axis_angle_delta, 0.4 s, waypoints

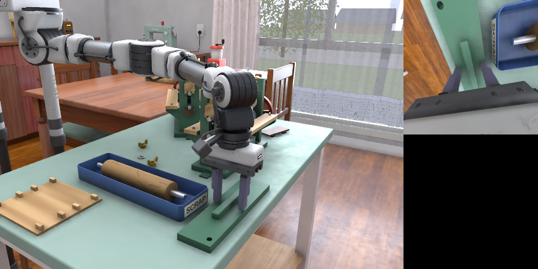R 869 -288 881, 0 0 -100, -96 29 0, 46. Base. Camera 965 -887 1229, -24 91 -33, 97 26 1

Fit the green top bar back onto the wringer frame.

position: 0.1 0.0 -0.3; rotation: -0.52 -0.76 -0.40 0.3; gripper: 0.6
